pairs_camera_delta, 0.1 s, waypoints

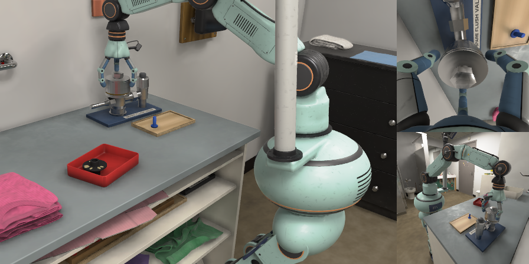R -291 -183 1578, -6 92 38, 21 38 -90, 95, tips 0 -56 147, 48 28 146, -48 28 146. Base. Camera 607, 7 -92 -39

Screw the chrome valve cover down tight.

position x=+0 y=-1 z=+0 rotation rx=+1.8 ry=-24.5 rz=-9.8 grip=-3 thumb thumb_x=+0 thumb_y=+3 thumb_z=+0 index index_x=-2 index_y=-1 index_z=+0 middle middle_x=+2 middle_y=-1 middle_z=+0 | base forward=+0 left=+0 turn_left=+0.0
